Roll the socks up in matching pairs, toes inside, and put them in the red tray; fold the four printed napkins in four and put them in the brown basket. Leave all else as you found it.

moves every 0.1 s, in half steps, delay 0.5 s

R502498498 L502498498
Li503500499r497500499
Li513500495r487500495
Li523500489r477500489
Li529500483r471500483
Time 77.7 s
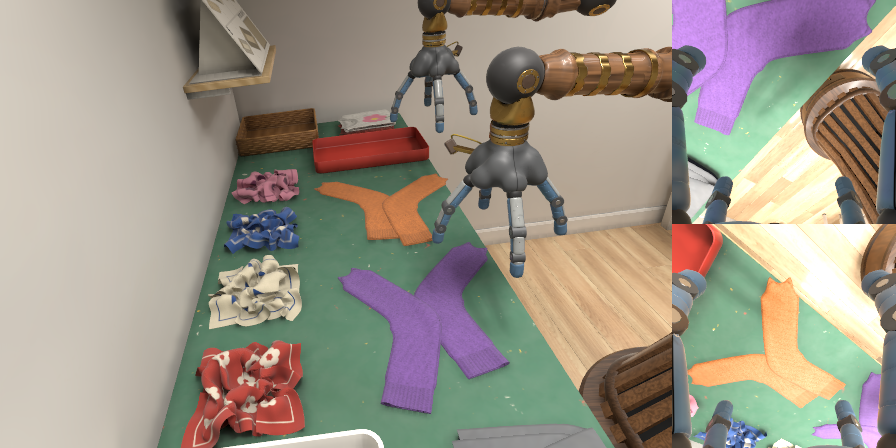C531 R556604557500600500496500400196t500390679i609500679m500609679r391500679e660539566 L561617425500600500504500600196t500610679i610500679m500390679r390500679e665552436

Li523500484r477500484
Li513500490r487500490
Li506500495r494500495
Li504500496r496500496
Li502500498r498500498
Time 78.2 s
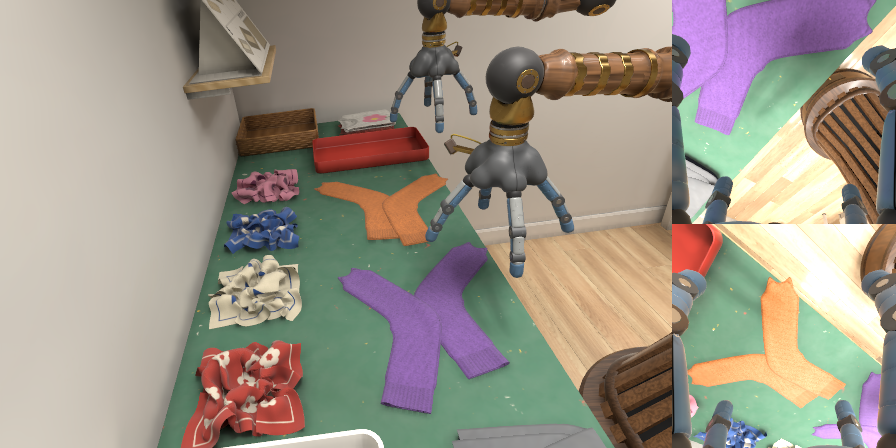C531 R556604557500600500496500400196t500390679i609500679m500609679r391500679e660539566 L561617425500600500504500600196t500610679i632500669m500390679r368500669e665552436

Ri503500499r497500499 Li502500498r498500498
Ri513500494r487500494 Li504500496r496500496
Ri523500489r477500489 Li504500496r496500496
Ri526500486r474500486
Ri521500486r479500486
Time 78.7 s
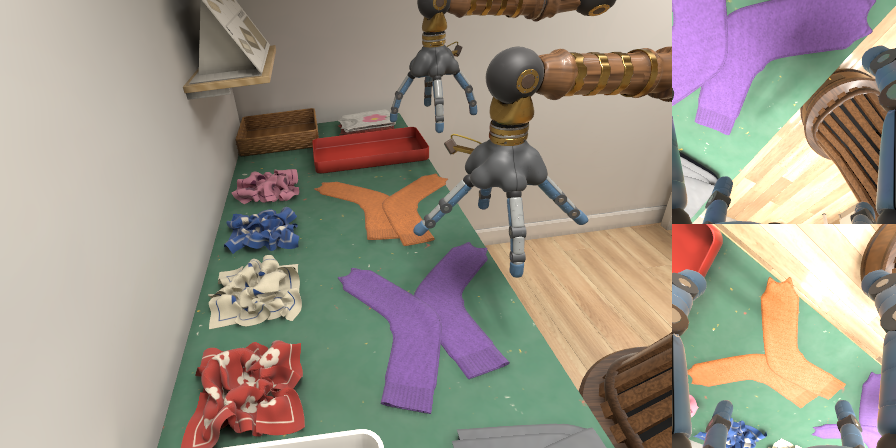C531 R556604557500600500496500400196t500390679i609500679m500609679r391500679e660539566 L561617425500600500504500600196t500610679i643500660m500390679r357500660e665552436

Ri514500489r486500489 Li504500496
Ri509500493r491500493
Li503500497
hold
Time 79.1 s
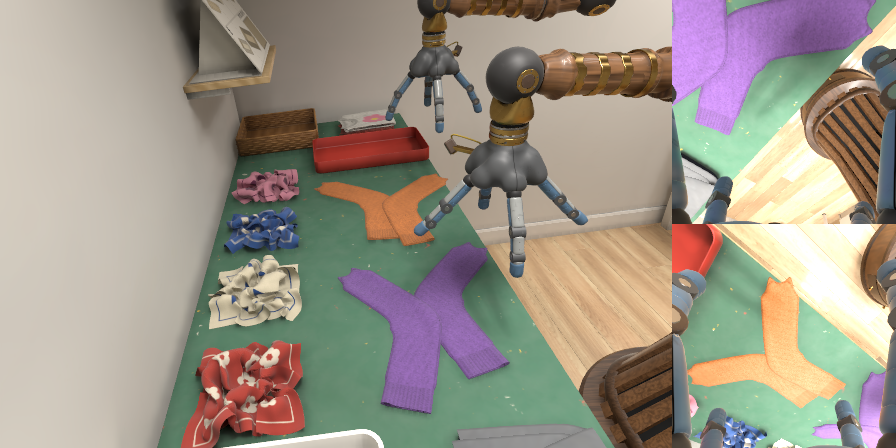C531 R556604557500600500496500400196t500390679i631500669m500609679r369500669e660539566 L561617425500600500504500600196t500610679i643500660m500390679r357500660e665552436

B503499502
Li503500497 B511498506
B522497511
B532496515
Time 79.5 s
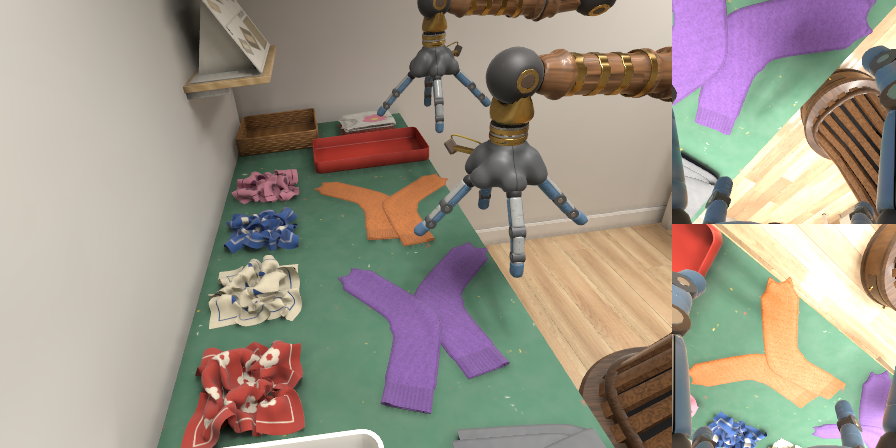C531 R556604557500600500496500400196t500390679i646500657m500609679r354500657e660539566 L561617425500600500504500600196t500610679i643500660m500390679r357500660e665552436

Li503500497 B538494519
R498500498 L498502498 B541494521
B540494521
Li503500497 B535495518
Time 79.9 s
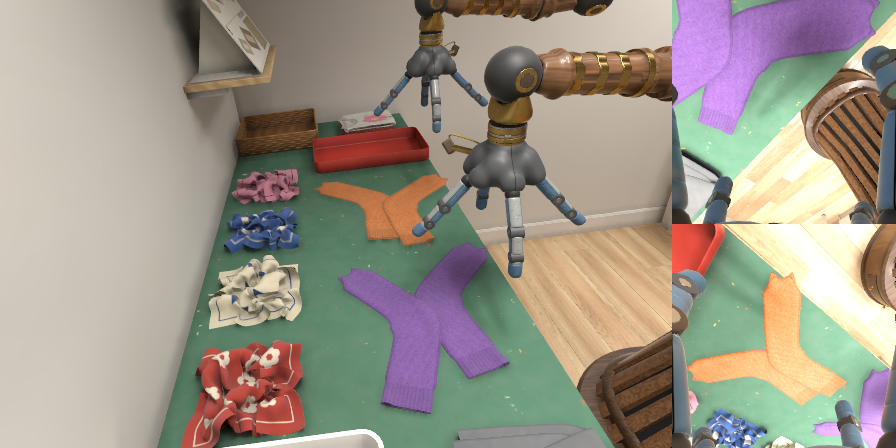C531 R550603555500600500498500400196t500390679i645500659m500609679r355500659e652539566 L558617423500600500502500600196t500610679i642500661m500390679r357500660e660552436

B527496514
Li503500497 B518497509
Li506500494
hold
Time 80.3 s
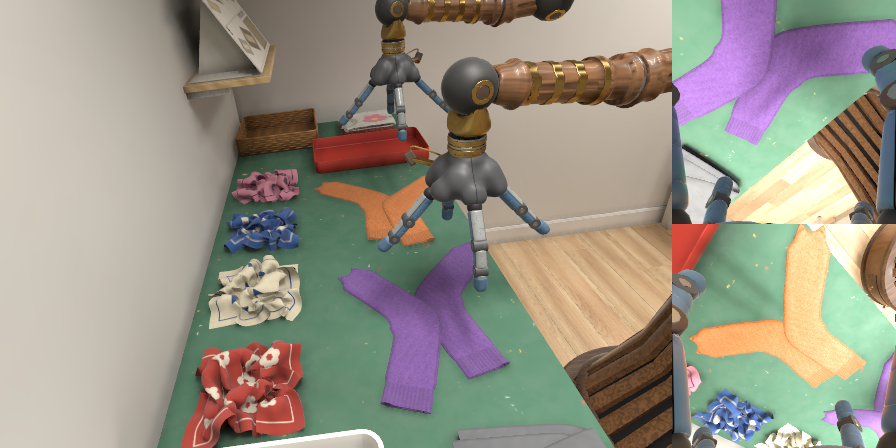C531 R523604548501600500504500400196t500390679i645500659m500609679r355500659e626539565 L539618417501600500496500600196t500610679i641500662m500390679r357500660e642552436

hold
hold
hold
hold
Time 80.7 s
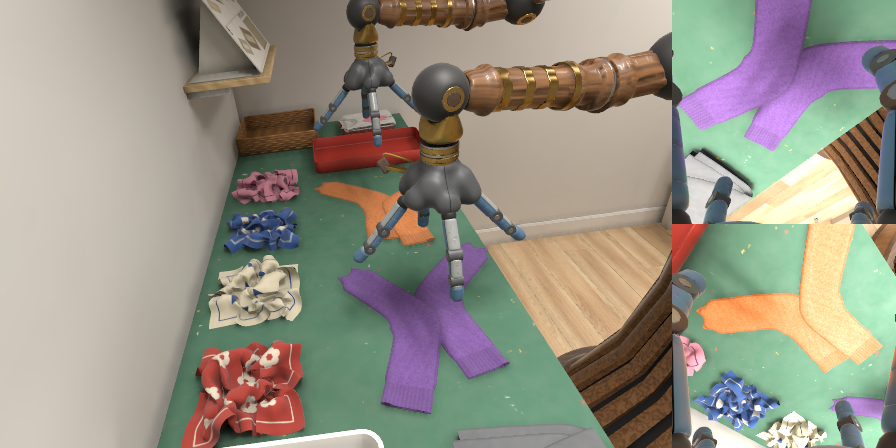C531 R511604544501600500507500400196t500390679i645500659m500609679r355500659e614539565 L531618414500600500493500600196t500610679i639500663m500390679r357500660e634553436

hold
hold
hold
hold
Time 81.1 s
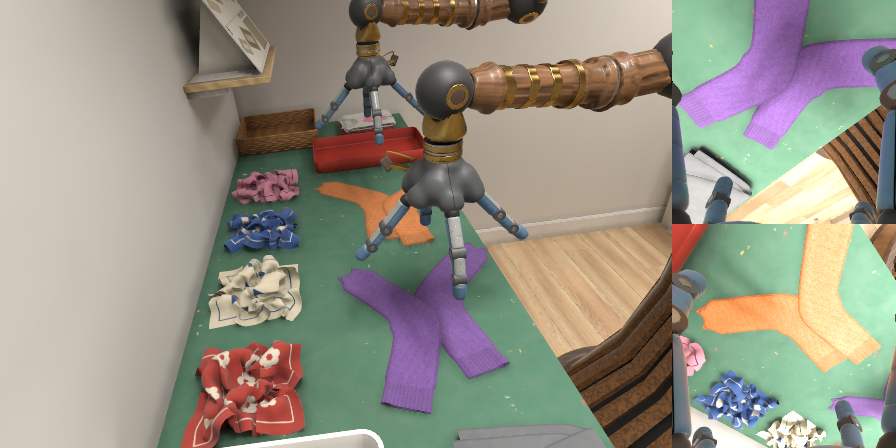C531 R513603544500600500507500400196t500390679i645500659m500609679r355500659e614539565 L532617414500600500493500600196t500610679i640500663m500390679r357500660e634552436

hold
L500498498
L498496498
L494494498
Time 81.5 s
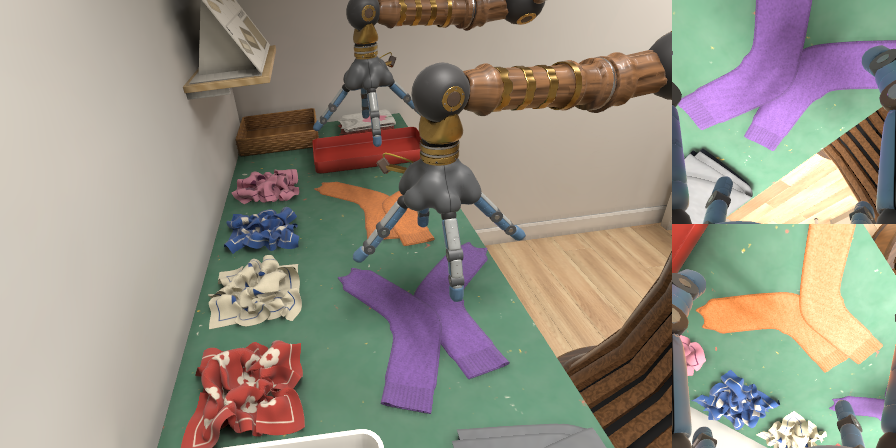C531 R512603544500600500507500400196t500390679i645500659m500609679r355500659e614539565 L532617414500600500493500600196t500610679i640500663m500390679r357500660e634553436

L492492498502500502500
L488488499502502504500e490502493
L484484499502502504500e487504489
L482484497502500504500e481500491
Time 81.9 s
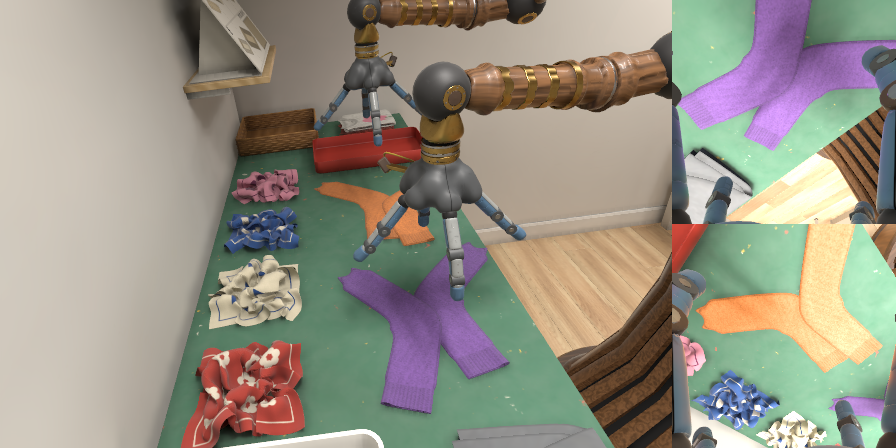C531 R512604544500600500507500400196t500390679i645500659m500609679r355500659e614539565 L531617414500600500493500600196t500610679i640500663m500390679r357500660e633552436

L478482495502500506500e480498493
L474478496502502506500e477500491
L472476496504502506500e475500487
L470474496504502506500e473500486
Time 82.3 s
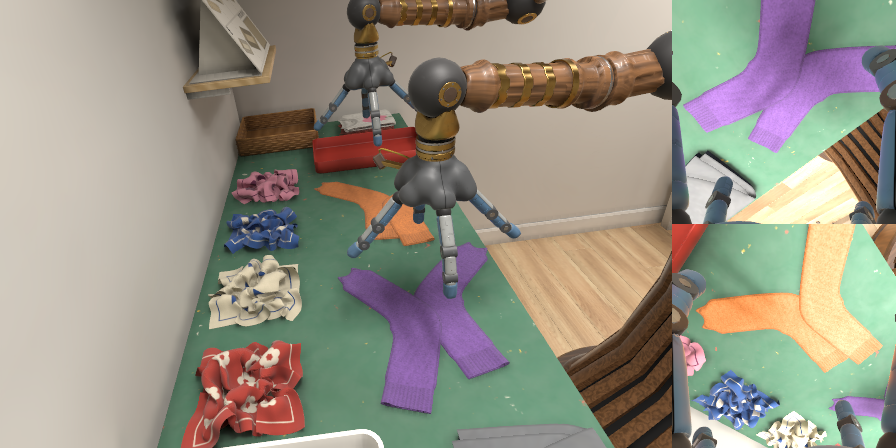C531 R512603544500600500507500400196t500390679i645500659m500609679r355500659e614539565 L528615414498600501494499600196t500610679i640500663m500390679r357500660e631553435

L468472494504502508500e473498486
L466470494502504508500e473498484
L465466492502504508500e471500482
L465466492504504508500e469500480
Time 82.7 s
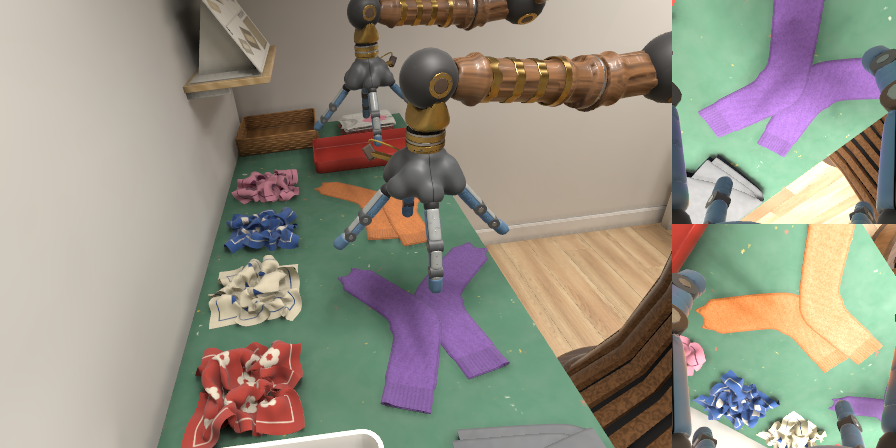C531 R512604544500600500507500400196t500390679i645500659m500609679r355500659e614539565 L522610414495600503495497600196t500610679i640500663m500390679r357500660e627553433

L463466492504504508500e467500478
L461464490502504508500e467500476
L463464490502504508500e466500474
L465464488504506508500e468500472
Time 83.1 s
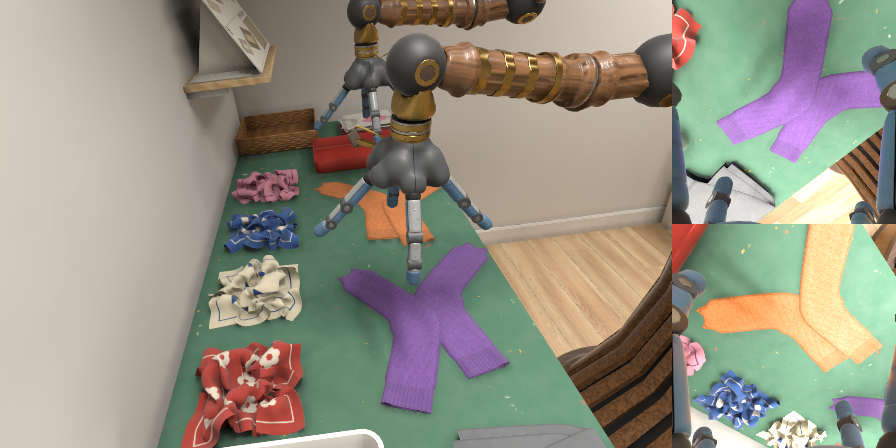C531 R512604544500600500507500400196t500390679i645500659m500609679r355500659e614539565 L514604413490599505498495600196t500610679i640500663m500390679r357500660e621553429

L467464486502506508500e468502470
L467466486502506508500e468502468
L469466486502508508500e468500468
L471466486502508506500e468500466
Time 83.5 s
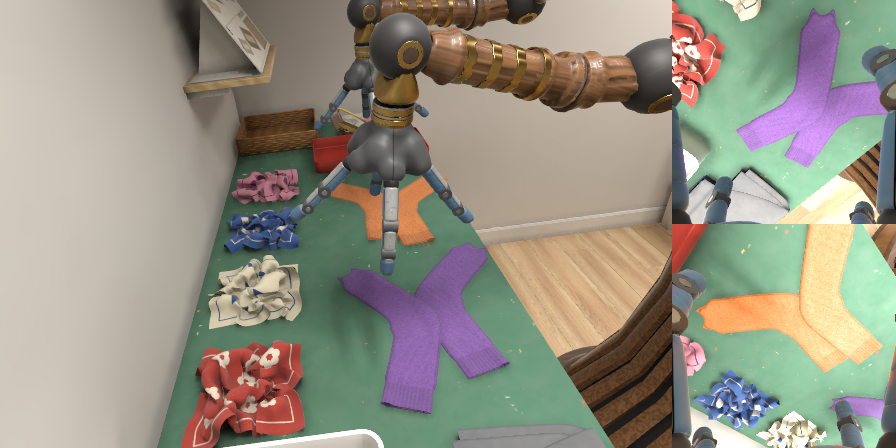C531 R512604544500600500507500400196t500390679i645500659m500609679r355500659e614539565 L504596411485599507501493600196t500610679i640500663m500390679r357500660e615553424

L475470485500508506500e470502462
L477474483500510506500e472502460
L481476481500510504500e472502460
L483478481500510504500e471502458
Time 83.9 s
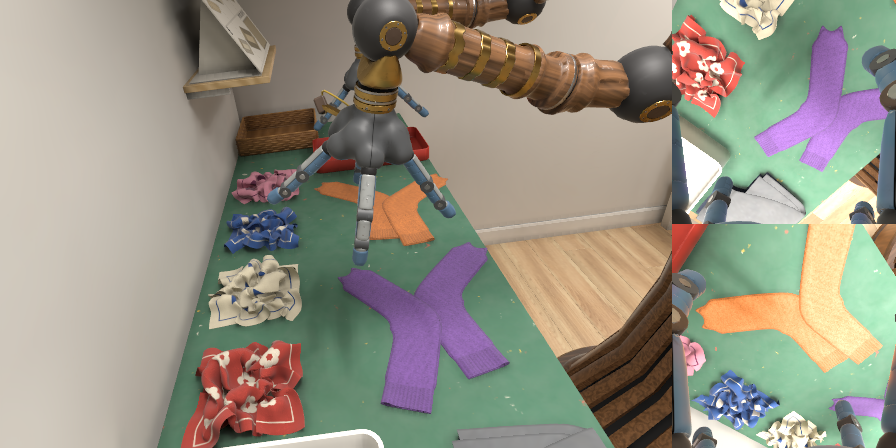C531 R512603544500600500507500400196t500390679i645500659m500609679r355500659e614539565 L497589409481598509507492599196t500610679i640500663m500390679r357500660e608554417

L485482481500510502500e473502455
L489486481498510500500e475500455
L493490480498510500500e479502453
L495494480498512500500e481502453
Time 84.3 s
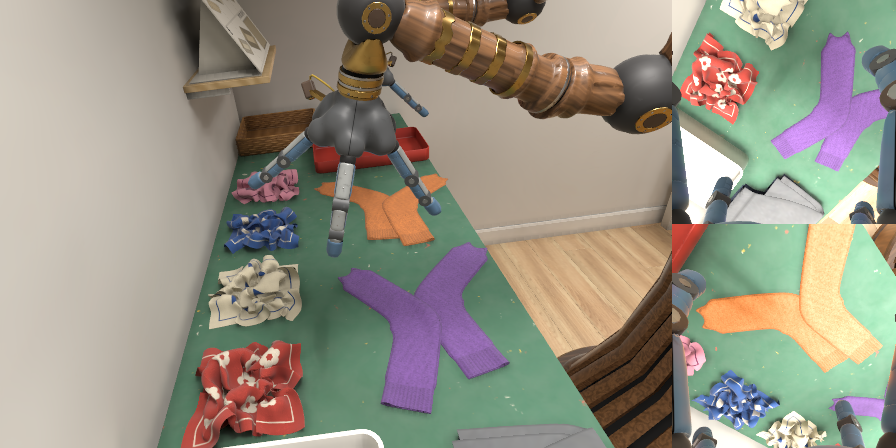C531 R512604544500600500507500400196t500390679i645500659m500609679r355500659e614539565 L491583406479597510514493599196t500610679i640500663m500390679r357500660e602555408

L499496482498514500500e481502453
L499496484498516498500e481500453
L499498488498518498500e481498453
L498498494498522500500e483498455
